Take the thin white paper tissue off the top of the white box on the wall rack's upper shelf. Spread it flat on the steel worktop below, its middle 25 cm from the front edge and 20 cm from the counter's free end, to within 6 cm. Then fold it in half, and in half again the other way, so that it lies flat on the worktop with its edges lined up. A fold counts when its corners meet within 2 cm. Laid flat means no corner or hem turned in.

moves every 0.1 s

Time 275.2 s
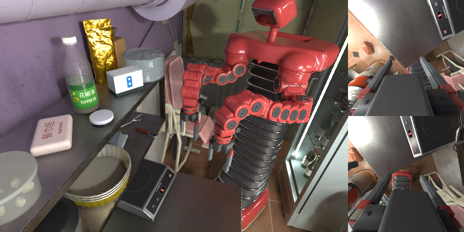C534 R518661449500600500435500576080e531599496 L548669408500600500435500576080e594607426

R501499501 L501499501
R501497502 L500496501
R501489502e500489498 L500489501e497489499
R501480502e500481498 L500479501e497480499
R501472501e500474498 L501472501e498475499
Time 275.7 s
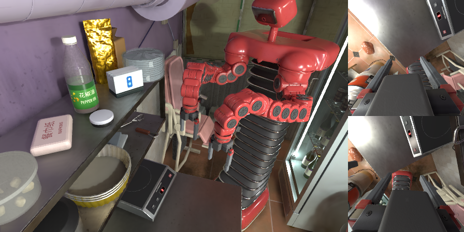C534 R518659449500600500435500576080e531597496 L548666407500600500435500576080e593604426

R501472501e500474497 L501471502e498475499
R501474501e500475497 L501474502e497476499
R501477501e499477498 L501477501e498477500
R500482501e499480499 L501482501e498479500
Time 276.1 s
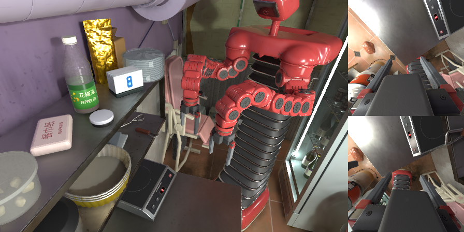C534 R518650449500600500435500576080e531589496 L548657408500600500435500576080e593596426

hold
hold
L501498501
hold
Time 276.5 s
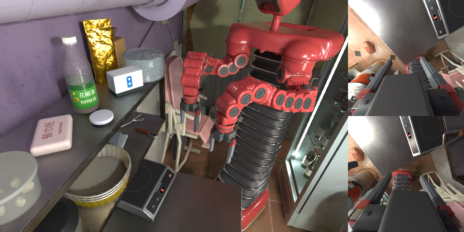C534 R518648449500600500435500576080e531586496 L548655408500600500435500576080e593593426

hold
hold
R502494495495505500492
R503488486490512500484
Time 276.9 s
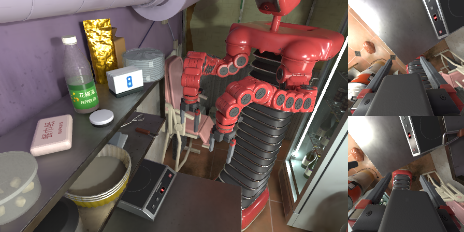C534 R518647449500600499435501576078e531586496 L548655408500600500435500576080e593593426

R500477468481524497500
R497466452473534494492e491505506 Le496499499
R494456442468541490500
R495451439466544485492
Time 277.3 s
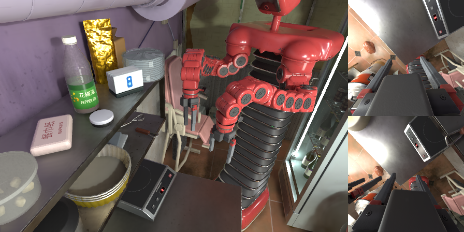C534 R517638435500597474463524590057e529587499 L548655408500600500435500576080e593593426

R497447442466544480500
R499442445465542475492
R501440449466540471500
R503437452466538466492
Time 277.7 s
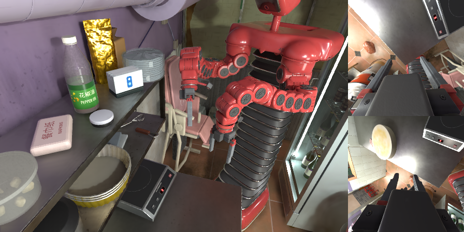C534 R516621417502580440516559579041e527590500 L548655408500600500435500576080e593593426

R504436456468535461500
R505434460468533457492
R506432464469529453500
R507432468470526450492
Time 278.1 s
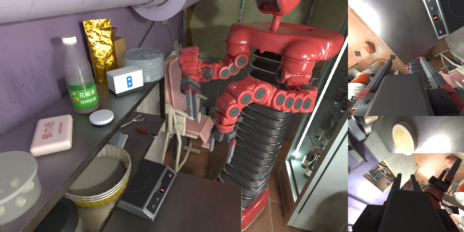C534 R518601403504553415569560541025e527593499 L548655408500600500435500576080e593593426

R508433473471521447500
R507433476471518445493
R507433481471514442500
R505434485472511440492
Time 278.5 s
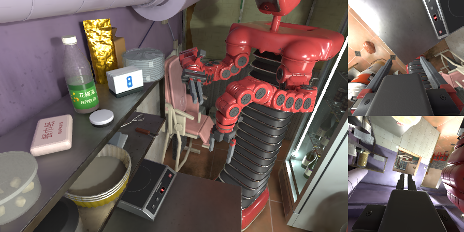C534 R520579394506521402598515510009e528597497 L548655408500600500435500576080e593593426

R503437489472507438500
R500439493472503437500
R496442497472499436500
R492445502472496436500
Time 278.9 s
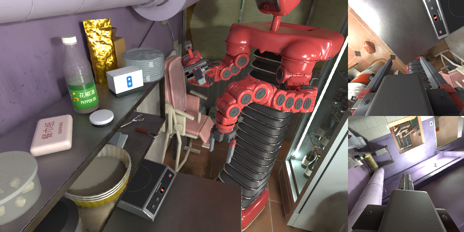C534 R520560391504487401586450510000e530601495 L548655408500600500435500576080e593593426

R487448506471494436500
R483452510470492437500
R477457514469490437500
R471464517468489438500
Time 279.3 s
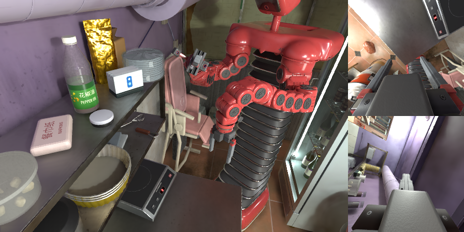C534 R516545392494460408540415534000e533602493 L548655408500600500435500576080e593593426

R464469522466488439500
R459477525465488441500
R455485528463488442500e517513478
R450493532462489444500e517512478
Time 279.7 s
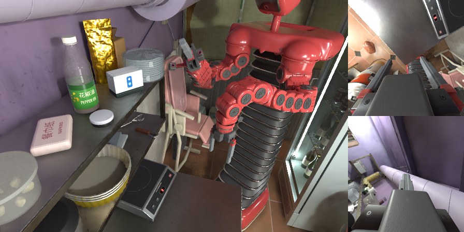C534 R503535399468439427470434569000e538604489 L548655408500600500435500576080e593593426

R447500537461491446500e517512476
R445506541459494448500e519508475
R445514544459496450500
R445520547458499452500
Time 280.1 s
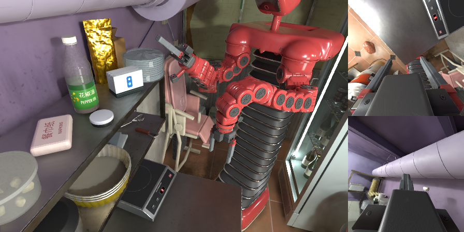C534 R485536411437440450440496580000e543607483 L548655408500600500435500576080e594593426

R447527549458501454500
R450532551458503455500
R455537554458505456500
R460539555457507455500e501472494
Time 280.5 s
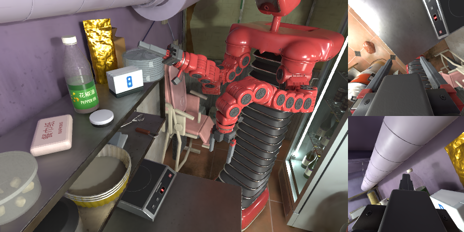C534 R468545427411461474455559567000e546605478 L548655407500600500435500576080e593593426

R468541553457507454500e498462500 Le499498499
R477539549457506452500
R490530540460503455500
R500518529466499461500
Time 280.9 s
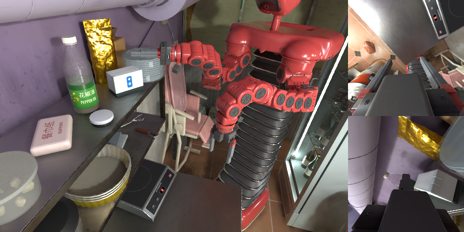C534 R459558443401502489498596529000e545593479 L548655407500600500435500576080e594592426

R508505517474497471500
R510498510483497481500
R508498504491498489500
R504497503496499495500
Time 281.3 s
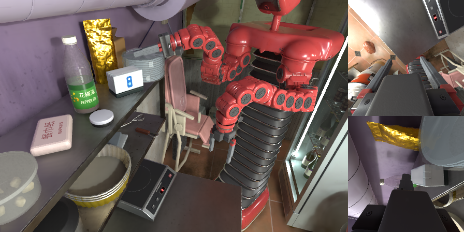C534 R461559447405524482524597506000e544583482 L548655408500600500435500576080e594592426

hold
hold
hold
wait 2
R501498503
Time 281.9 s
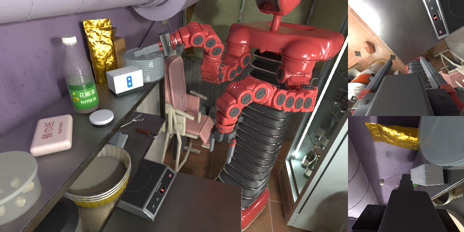C534 R461559447405526481525597505000e543582483 L548655408500600500435500576080e594592426

R501498504
hold
hold
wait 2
R499501500
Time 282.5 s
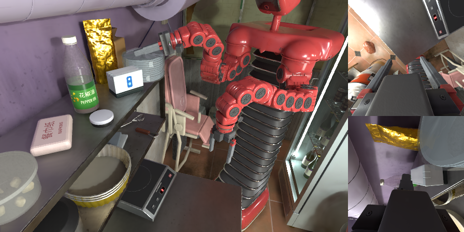C534 R461559448405526481525597505000e543582483 L548655408500600500435500576080e594592426

R496504498
R490510495500499500500
R486515493500498500500
R484518492
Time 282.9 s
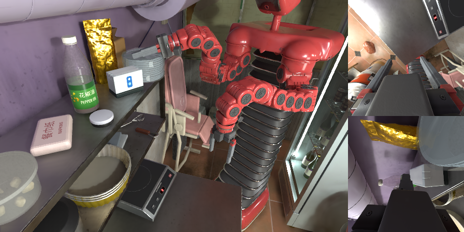C534 R459562446405526481525597505000e542583483 L548655408500600500435500576080e594592426

R485518493500498500500
R489516495
R494515498
R498511499
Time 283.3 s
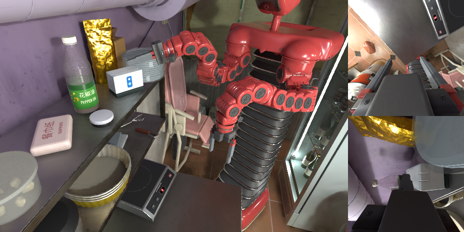C534 R454567444406526479525597506000e539587483 L548655408500600500435500576080e594592426

R500507500
R501503501
hold
hold
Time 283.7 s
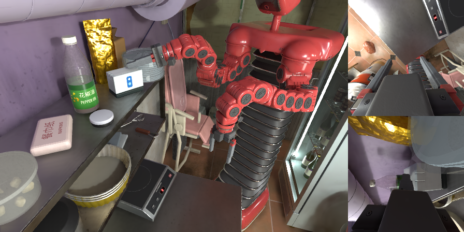C534 R454570443406526479525597506000e539590482 L548655407500600500435500576080e594592426

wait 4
R501498501
hold
hold
R501500501
R501501501
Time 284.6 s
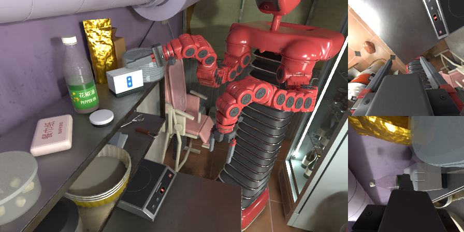C534 R454569443406526479525597506000e539589482 L548655408500600500435500576080e594592426

R500502501
R500503502
R501503502
R501499502
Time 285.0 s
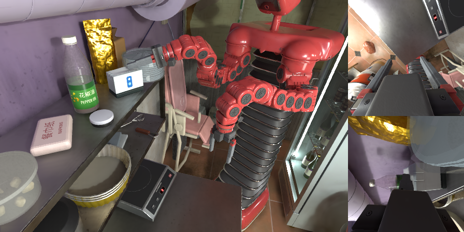C534 R454570443406526479525597506000e540591482 L548655408500600500435500576080e594592426

hold
hold
hold
hold
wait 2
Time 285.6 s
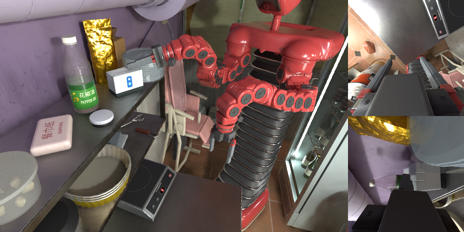C534 R454570443406526479525597506000e540590482 L548655408500600500435500576080e594592426

R502499503
R504499505
R507499507
R509499509
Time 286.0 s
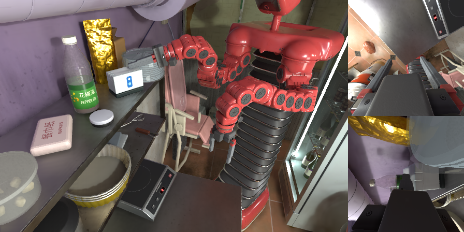C534 R456570444406526479525597506000e540591482 L548655408500600500435500576080e594592426

R511499510499500500500
R511499510
R511500510
R511499510
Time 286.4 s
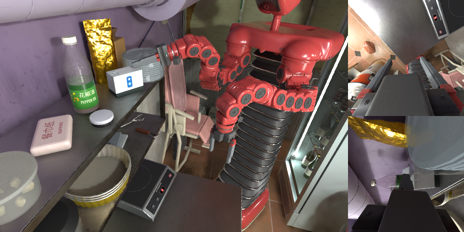C534 R459570447406526478525597505000e543593482 L548655408500600500435500576080e594592426

R510499509
R507499508
R504497505
R503494504
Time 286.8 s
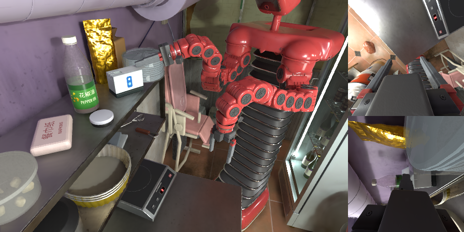C534 R461570449406526478525597505000e545594482 L548655408500600500435500576080e594592426

R504490504
R507487504
R514488507
R520492509
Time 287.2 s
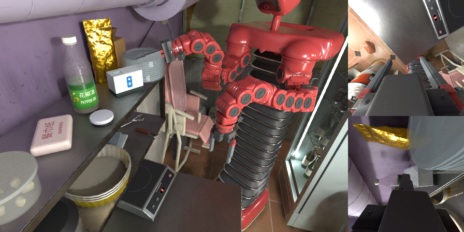C534 R464567450406526479525597505000e546592482 L548655408500600500435500576080e594592426

R525496510
R526498510
R523498508
R518498508
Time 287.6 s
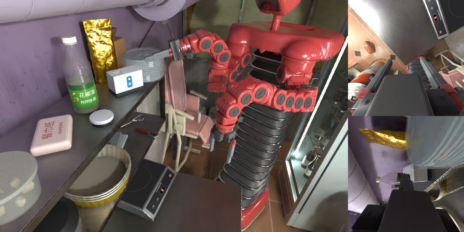C534 R472566453406526478525597505000e552593480 L548655407500600500435500576080e594592426

hold
R505499504
hold
hold
hold
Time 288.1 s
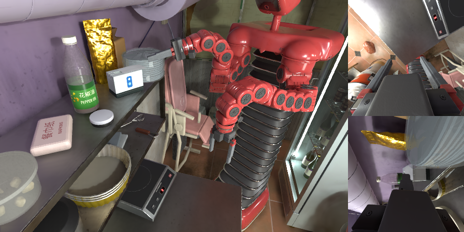C534 R473566453406526479525597505000e555593480 L548655408500600500435500576080e594592426

hold
R502502501500500501528
R502506501499500503500
R502512501499500506500
R502516501498500509500
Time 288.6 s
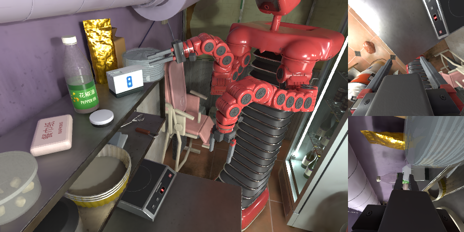C534 R474569453405522478521598505024e556597479 L548655408500600500435500576080e594592426

R502516501499500509500
R501513502499500507500
R495507502
R489502500
